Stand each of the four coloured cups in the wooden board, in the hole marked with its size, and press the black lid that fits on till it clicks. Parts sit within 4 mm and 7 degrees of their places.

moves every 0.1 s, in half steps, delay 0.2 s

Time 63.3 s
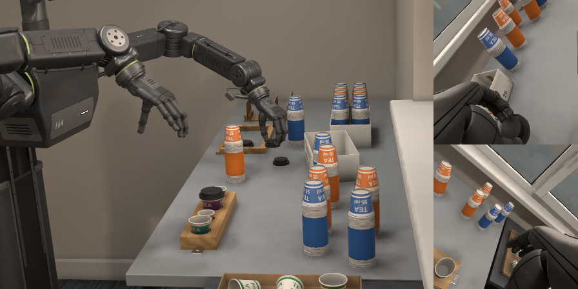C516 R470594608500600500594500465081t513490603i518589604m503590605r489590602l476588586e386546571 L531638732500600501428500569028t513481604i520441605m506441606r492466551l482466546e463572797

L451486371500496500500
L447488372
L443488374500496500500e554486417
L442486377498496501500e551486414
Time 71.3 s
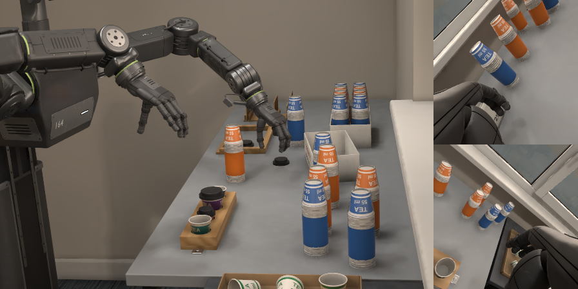C516 R470594608500600500594500465081t513490603i518589604m503590605r489590602l476588586e386546571 L532639719499600500421500561054t512494604i520428605m506428605r492466556l482467550e471570789

L523538626
L521532610
L518524587
L512512555
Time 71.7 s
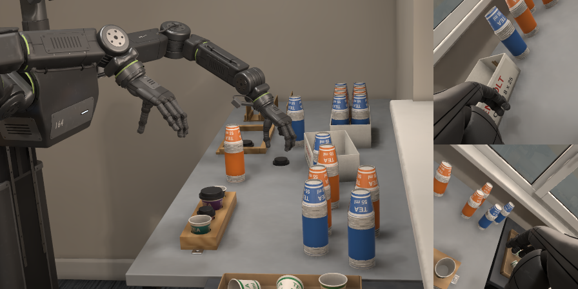C516 R470594608500600500594500465081t513490603i518589604m503590605r489590602l476588586e386546571 L536646741499600500421500561054t512494604i520428605m506428605r492466556l482467550e464573796

hold
L501500508
hold
hold
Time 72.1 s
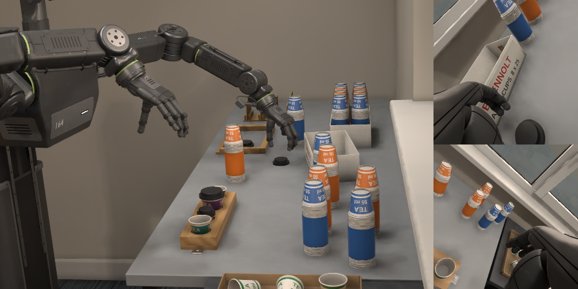C516 R470594608500600500594500465081t513490603i518589604m503590605r489590602l476588586e386546571 L539648751500600500421500561054t512494604i520428605m506428605r492466556l482467550e461576799

hold
hold
hold
L496498495
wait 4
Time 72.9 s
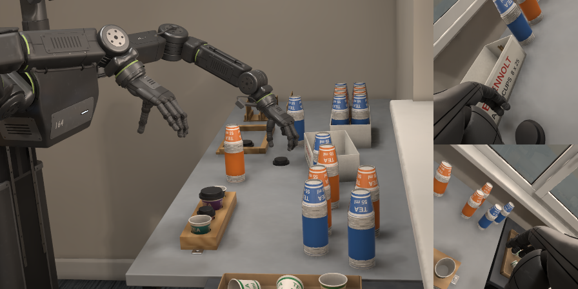C516 R470594608500600500594500465081t513490603i518589604m503590605r489590602l476588586e386546571 L539648750500600500421500561054t512494604i520428605m506428605r492466556l482467550e461576799

L496510500
L494522500
L496534500
L496538501t500496500i500504500m500503500
L498536501t500491500i500509500m500508500
